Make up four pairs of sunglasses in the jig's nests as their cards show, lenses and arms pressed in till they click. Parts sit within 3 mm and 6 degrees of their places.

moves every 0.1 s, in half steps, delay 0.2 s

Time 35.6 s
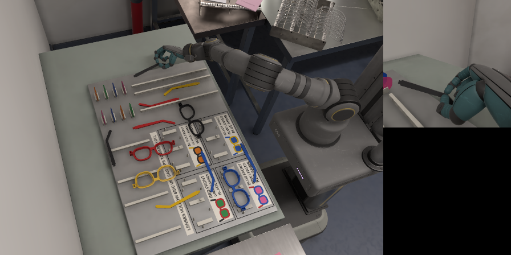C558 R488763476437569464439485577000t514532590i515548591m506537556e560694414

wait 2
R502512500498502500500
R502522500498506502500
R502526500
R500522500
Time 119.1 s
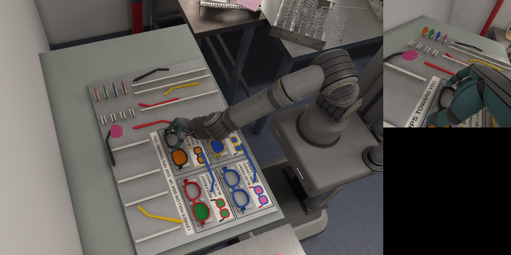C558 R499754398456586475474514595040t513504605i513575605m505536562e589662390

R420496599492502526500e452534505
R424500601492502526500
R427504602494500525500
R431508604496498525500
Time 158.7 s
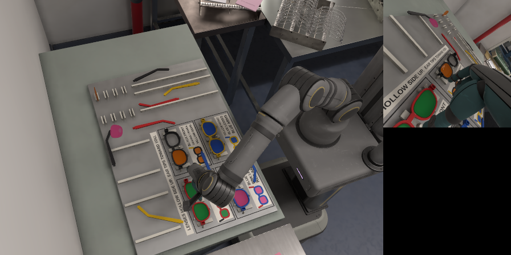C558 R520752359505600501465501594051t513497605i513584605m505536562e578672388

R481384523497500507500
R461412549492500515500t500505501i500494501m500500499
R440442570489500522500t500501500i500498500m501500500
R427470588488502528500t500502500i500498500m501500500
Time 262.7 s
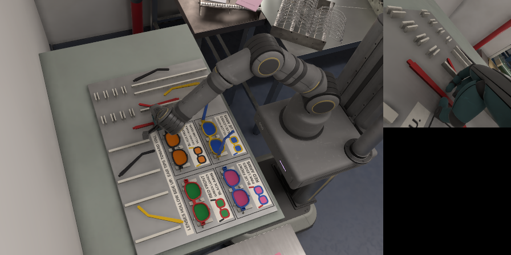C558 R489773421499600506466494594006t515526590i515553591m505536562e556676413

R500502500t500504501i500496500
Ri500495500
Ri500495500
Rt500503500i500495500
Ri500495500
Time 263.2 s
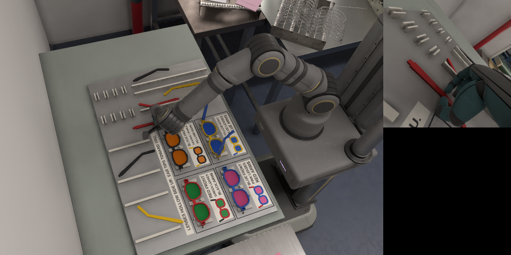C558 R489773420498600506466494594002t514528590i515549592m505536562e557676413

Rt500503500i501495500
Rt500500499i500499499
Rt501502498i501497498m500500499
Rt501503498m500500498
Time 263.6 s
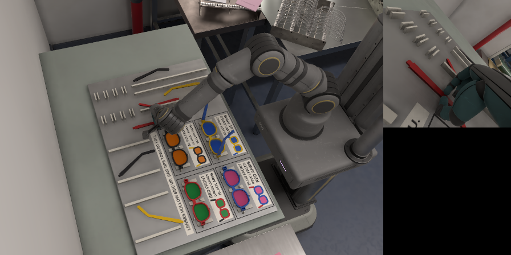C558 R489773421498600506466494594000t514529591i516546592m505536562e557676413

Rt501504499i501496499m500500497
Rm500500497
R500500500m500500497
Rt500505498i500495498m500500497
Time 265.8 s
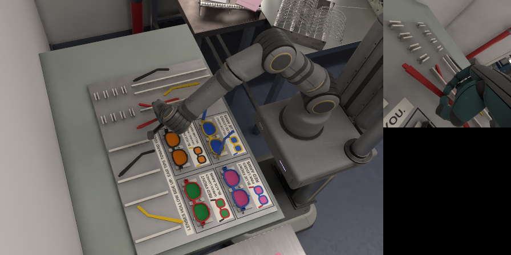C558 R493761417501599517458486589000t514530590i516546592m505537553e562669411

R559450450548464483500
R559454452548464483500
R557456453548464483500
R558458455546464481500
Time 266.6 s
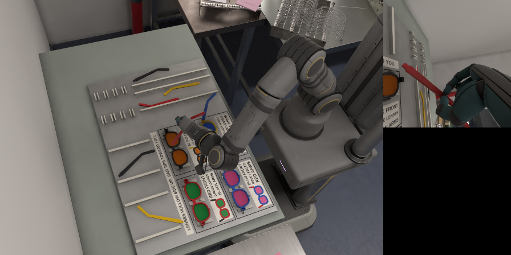C558 R516741400500569572417459539000t514530590i516546592m505537553e576662399

R560482456546464483500
R560494456548466481500
R560508456548466481500
R558520459546466483500
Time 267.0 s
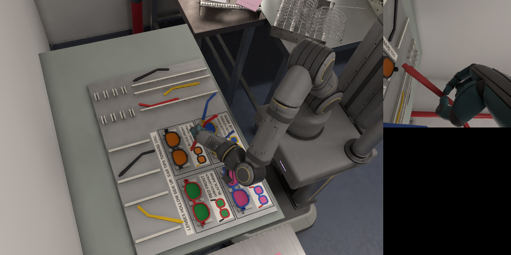C558 R526736393488546588408462507000t514530590i516546592m505537553e580661395

R558530459546464483500
R559534461544464483500e510528446
R555534463540468484500e519526442
R546532471534474487500e526522447
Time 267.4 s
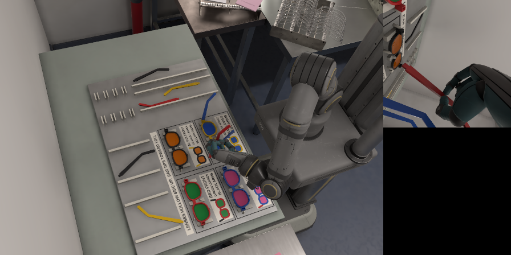C558 R535738386473524593406474480000t514530590i516546592m505537553e580664389

R531524481525482490500e522518460
R517518489513490494500e516512475
Rt502507497i500493496e508504489
R500504500
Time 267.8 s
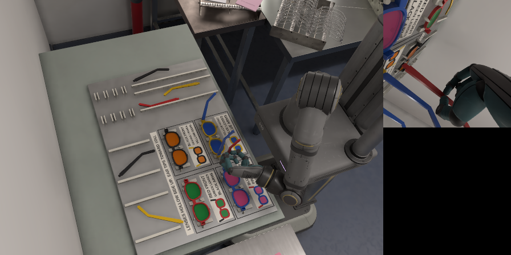C558 R544744379457505590410490458000t514530590i516546592m505537553e584669378

hold
hold
hold
R498500500502504490500
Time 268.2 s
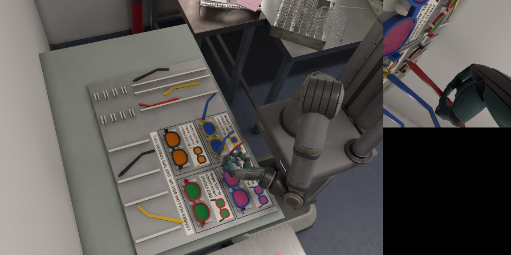C558 R545745379456504590410491457000t515529591i516545592m505537553e584669377

R496502499505510481500
R494502499506512475500
R494504501505512477500
R496504501504508485500
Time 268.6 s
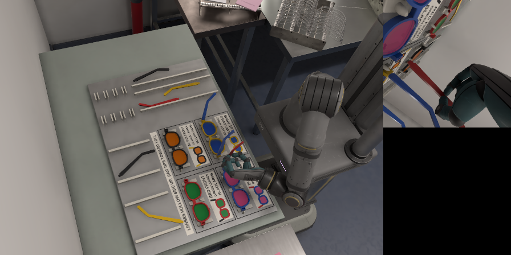C558 R545745379459505591409496459000t515529591i516545592m505537553e584668378

R498506500
R498504500500502498500
hold
hold
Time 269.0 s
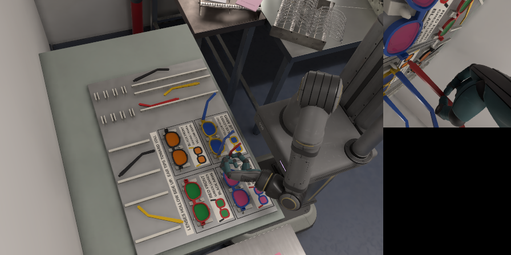C558 R544746378465507593407507464000t515529591i516545592m505537553e583668380

R498502502
R498506502500500498500
R498508502
R498508502
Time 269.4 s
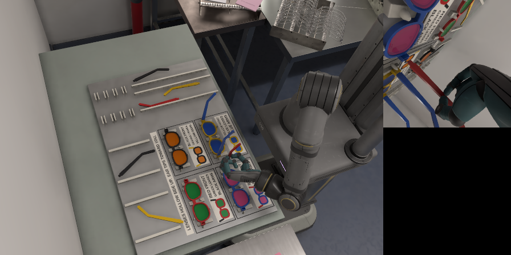C558 R544746378465507594407507465000t515529591i516545592m505537553e583668380

R498508502
R500508502
R500508500
R498506500
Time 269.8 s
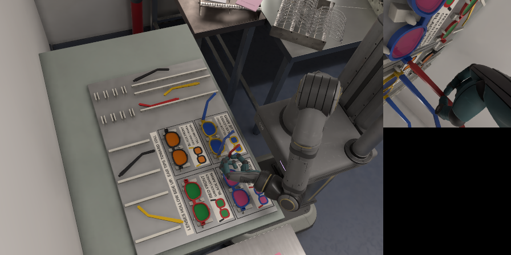C558 R544748379465508594407508465000t515529591i516545592m505537553e583669379

R498504502
hold
hold
hold
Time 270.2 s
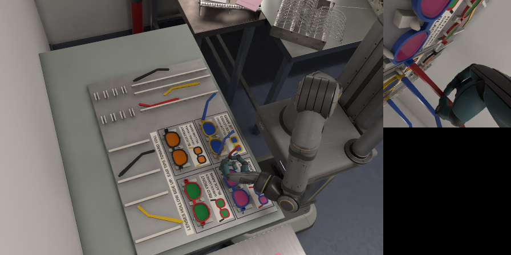C558 R544749379465508594407508465000t515529591i516545592m505537553e582670378

Rt501505497i501495497
Rt500502499i500498499
Rt500499500i500501500
Rt500498500i500502500
Rt500497500i500503500
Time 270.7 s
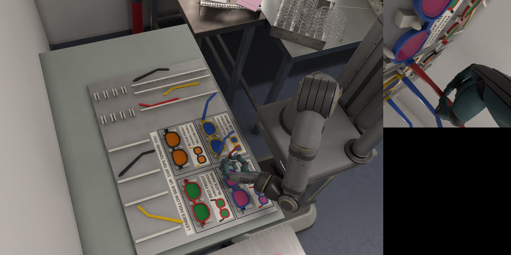C558 R544749379465508593407508465000t515529591i516545592m505537553e582670378

Rt500496500i499505500m500500501
Rt499493501i498509500m500499505
Rt499496500i499508500m500500505
Rm500500505
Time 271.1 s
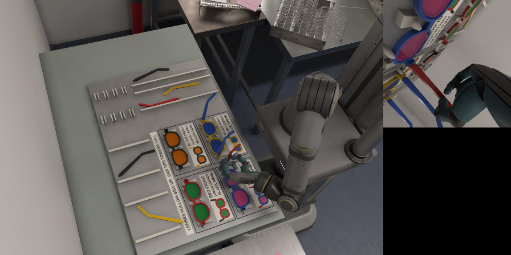C558 R544749379465508594407508465004t515526591i515549592m505537553e582670378

Rm500500505
R498500498
R498498486498498500500m500500503
R495496470494496503500
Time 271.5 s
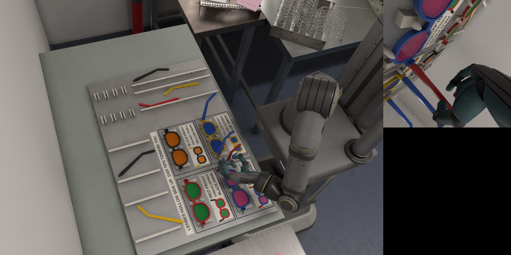C558 R544749379465508594407508465012t514522591i514556592m505537559e582670378

R484496448484490502500
R467496432474484500500
R453498430466476491500
R444502438463470481500
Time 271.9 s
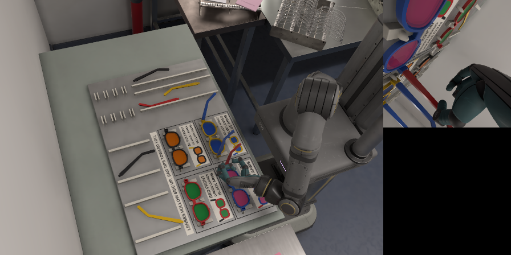C558 R543749374463511592408505462012t514522591i514557592m505537562e583670377

R440506451463466473500
R441508459463466469500
R442508464465466467500
R442506464465466467500
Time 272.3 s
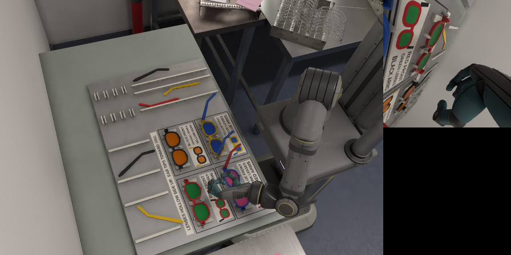C558 R534750361451534580415503447012t514522591i514557592m505537562e583666383

R440508465465466467500
R440508465464466465500
R440508465464466465500
R440508467464466465500
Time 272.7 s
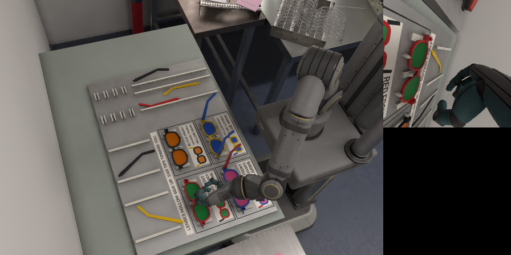C558 R523752353446560559430506429012t514522591i514557592m505537562e583660393

R438508467465466467500
R438510467466466465500
R441512469468466464500
R441514471468468462500
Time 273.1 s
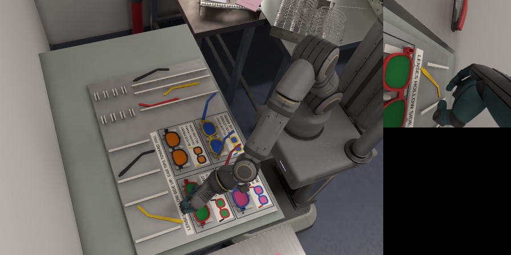C558 R511755345453583529450501414012t514522591i514557592m505537562e578660400

R443514472470466462500
R443516472474466460500
R444522476477466459500
R447526486483468458500
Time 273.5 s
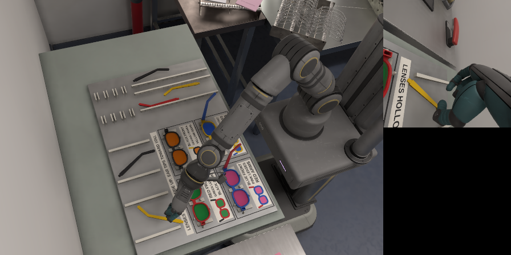C558 R502758339468594506466494406012t514522591i514557592m505537562e570665402

R454528503493478465500
R464526518504488473500
R480518515
R491508509505498495500
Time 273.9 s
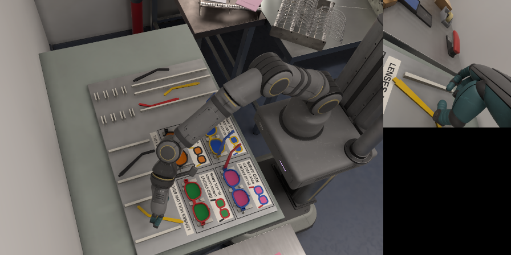C558 R493763336495600492483492402012t514522591i514557592m505537562e556681397

hold
hold
R500498500
hold
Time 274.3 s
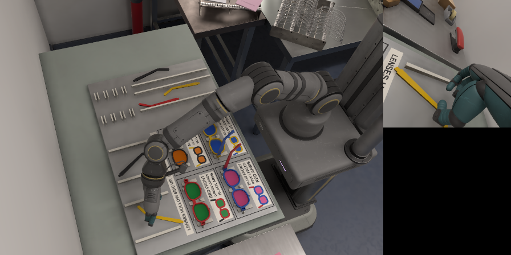C558 R491765338499600495484495401012t514522591i514557592m505537562e555683396

hold
hold
R502498500
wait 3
R498520502t500503500i500497500
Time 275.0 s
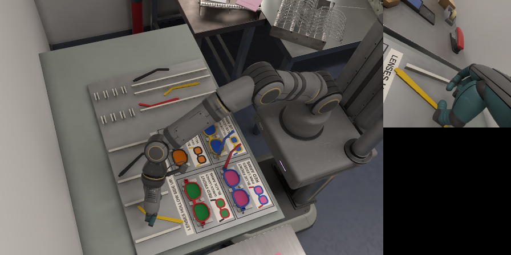C558 R491764338499600495484495401012t514522591i514557592m505537562e556683396

R499538504498500500500t500503499i500497499
R499544504t500502500
R500536502t501502499i501497499
R500526500t501505498i501495498m500500498
R500518500t500499500i500499500m499500500
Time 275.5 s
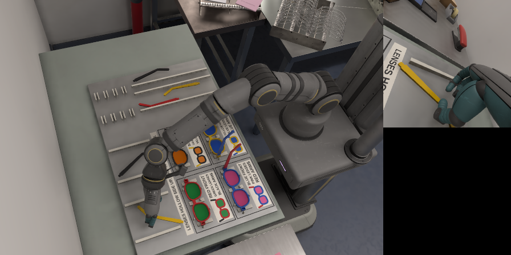C558 R491770338499600495484495401008t514525590i515554591m505537562e554686397

Rt500499501i499502501m500500501
Rm500500501
R500502502t500498501
hold
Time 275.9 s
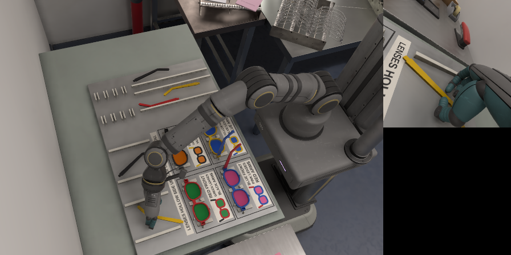C558 R491773338499600494484494401005t515527589i515553591m505537562e553688397

Rt500497501
Rt500500501i500498500
Rt500503501i501496500
hold
Ri500495501
Rt500503501i500496501
Ri500495500
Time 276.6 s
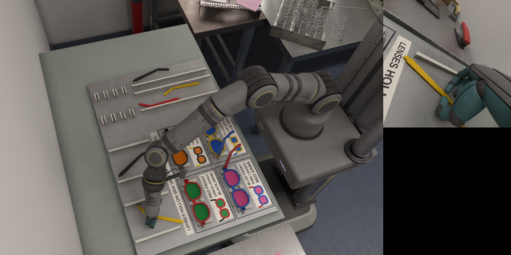C558 R491773338499600494484494401002t515529590i515549592m505537562e553688397

Rt500503500i501495500
Rt500500499i500499499
Rt500502498i500497498m500500499
Rt500503498m500500497
Ri501496499
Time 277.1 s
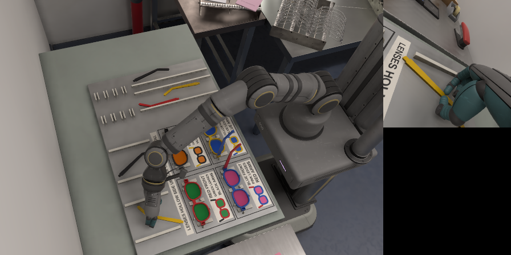C558 R491773338499600494484494401000t515530590i516546592m505537562e553688397

Rm500500497
R498500502t501504498i501496498m500500497
hold
Rt501506498i501495497m500500497
R500498502
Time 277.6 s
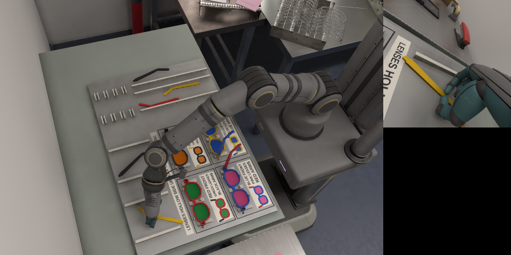C558 R491773338499600494484494401000t515530590i516546591m505537557e553688397

R500496502
R500486500i500494497m500500498
R500476500e509488493
R500464500
R500458502m500501499
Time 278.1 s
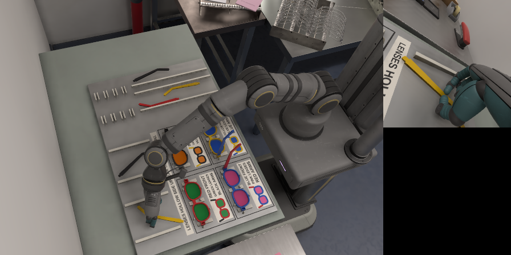C558 R491772338499600494484494401000t515530590i516546591m505537555e554687397

R500468502
hold
R500496500
hold
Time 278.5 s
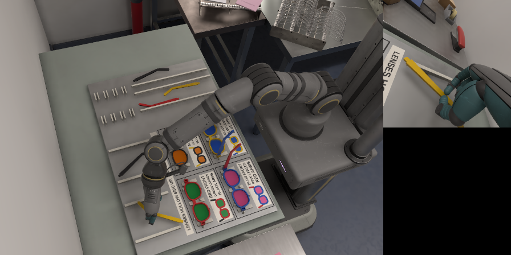C558 R491766338499600494484494401000t515530591i516546592m505538553e555684396

hold
R506476511507506507500
R511450521517512516500
R516418528524518525500
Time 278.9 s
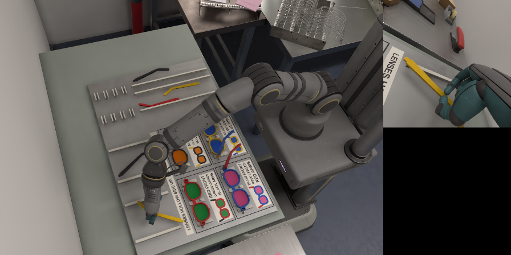C558 R491766338499600495484495401000t515530591i516546592m505538553e555684396

R519398529526520526500
R519384531526522526500
R517382532526522526500
R517382534529522528500
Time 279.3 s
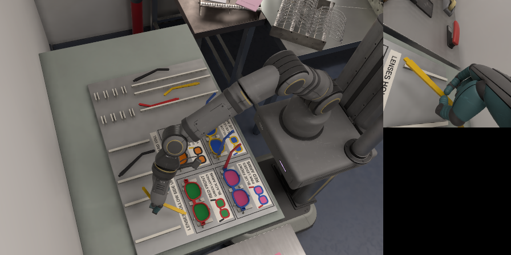C558 R494751343485598510474505404000t515530591i516546592m505538553e566671395

R520386535531524532500
R522400539533526533500
R523418541536528537500
R521440543538530537500
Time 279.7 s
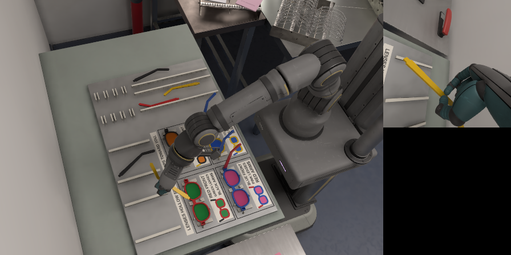C558 R497730350470591530458516411000t515530591i516546592m505538553e584659395

R521456543538530539500e567494477
R521474543538530539500
R521488541539530541500
R519512544539530541500
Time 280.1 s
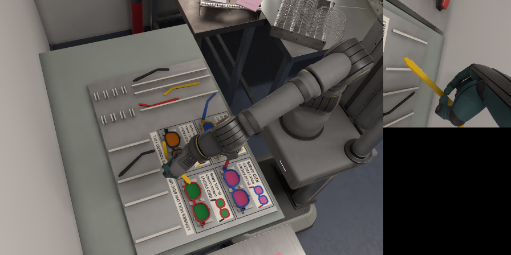C558 R501719359459573555439523424000t515530591i516546592m505538553e597655393

R519534544539530541500
R519562544539530541500
R519584544538530539500
R517594546536528539500
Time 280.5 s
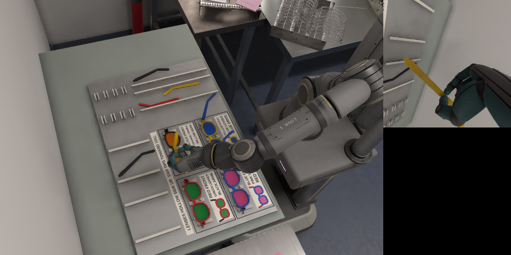C558 R505721367457546577421521443000t515530591i516546592m505538553e608660382

R515594546534526537500
R512574539527522530500
R510552529519518521500
R505530517512510510500
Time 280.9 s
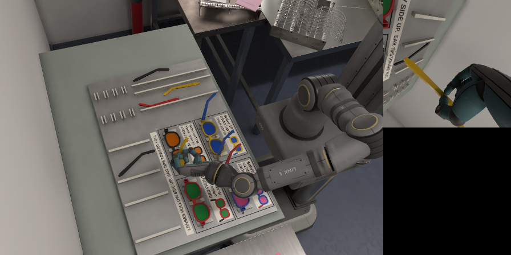C558 R508737375464517592408511462000t515530591i516546592m505538553e615682361

R502518510
R501510504502502502500
hold
R498500500500500500500
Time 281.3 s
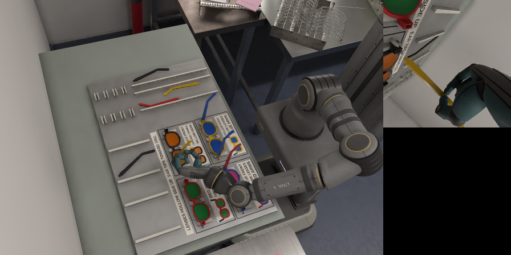C558 R510742378469508595405506468000t515530591i516546592m505538553e615694355

hold
hold
hold
hold
R498500502
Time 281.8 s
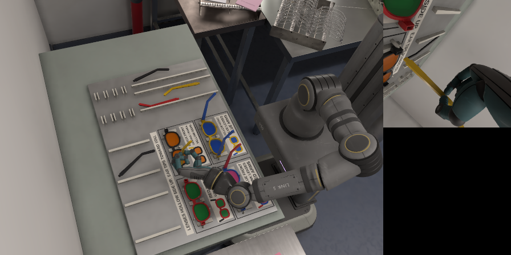C558 R510742378469508595405506468000t515530591i516546592m505538553e615694355

hold
Rt500507496m500500499
hold
R498500502
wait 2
R498500502498496502500
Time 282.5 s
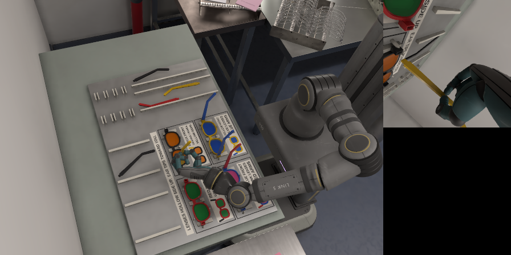C558 R510743378469508595405506468000t515530590i516546592m505538552e615694355

R500502502495494507500
R500504502495492509500
R500504502495492509500
R500506502497494505500
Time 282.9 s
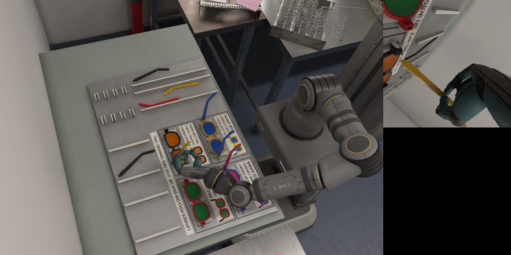C558 R509743378467508594406504466000t515530590i516546592m505538552e616695355

R498506502
hold
R498502502
hold
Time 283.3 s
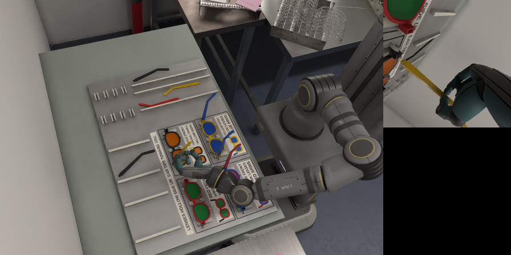C558 R510744378463509592407500463000t515530590i516546592m505538552e618697355

hold
R500500502498498502500
hold
R500504500498498502500
R498506500
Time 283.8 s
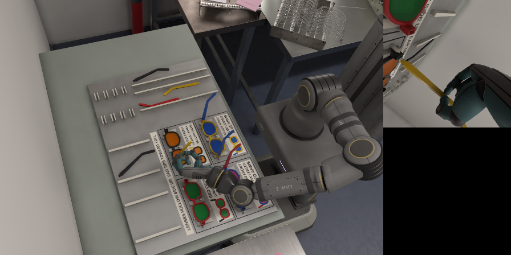C558 R510744378463509592407500462000t515530590i516546592m505538552e619698355

R498508500
R498508502
R498508502
R498508502
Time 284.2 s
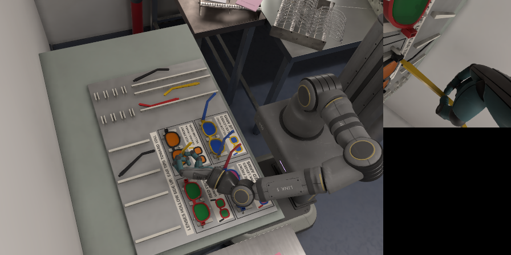C558 R510745378462509592408499462000t515530590i516546592m505538552e619699354

R498508502
R498508502
hold
hold
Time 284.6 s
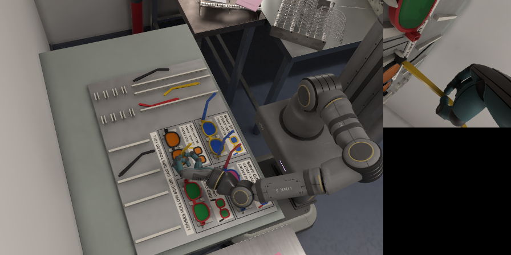C558 R510747378462509592408499462000t515530590i516546592m505538552e619700354

hold
Rt501503499i501497499
Rt501500500i500499500
Rt500499500i500501500
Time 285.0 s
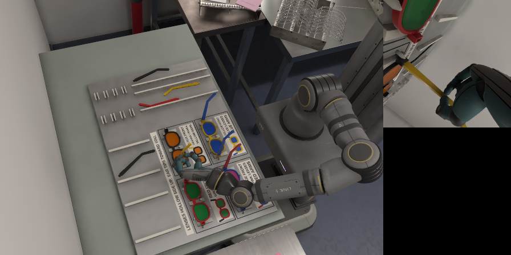C558 R510747378462509592408499462000t514530590i515546592m505538552e619700354

Rt500498500i500502500
Rt500497500i500503500
Rt500492500i499509500m500499504
Rt500494500m500498506
